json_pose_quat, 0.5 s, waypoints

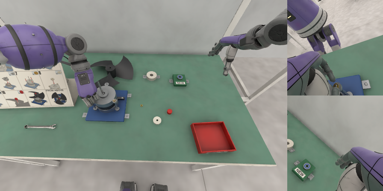R 528 -265 209, 0 0 -100, 97 23 0, 96, tips 15 -12 123, 21 106 124, 4 106 125, -13 107 122. L 382 255 92, 2 6 -100, 90 43 5, 6, tips 17 -32 106, 18 -62 108, 6 -43 74, -10 -40 66. Base. Head 4 55. Camera 116 5 536, 57 4 -82, 8 -100 0
{"right": {"position": [0.528, -0.265, 0.209], "rotation": [0.000, -0.622, -0.783, -0.001], "gripper": 0.096, "thumb": [0.015, -0.012, 0.123], "index": [0.021, 0.106, 0.124], "middle": [0.004, 0.106, 0.125], "ring": [-0.013, 0.107, 0.122]}, "left": {"position": [0.382, 0.255, 0.092], "rotation": [0.005, -0.532, -0.846, -0.031], "gripper": 0.006, "thumb": [0.017, -0.032, 0.106], "index": [0.018, -0.062, 0.108], "middle": [0.006, -0.043, 0.074], "ring": [-0.010, -0.040, 0.066]}, "base": [0.000, 0.000, 0.000], "head": [0.075, 0.962]}

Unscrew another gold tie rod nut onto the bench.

{"right": {"rotation": [-0.004, -0.624, -0.781, 0.000]}, "left": {"position": [0.379, 0.257, 0.091], "rotation": [-0.009, -0.857, -0.514, -0.036], "middle": [0.006, -0.043, 0.073]}}
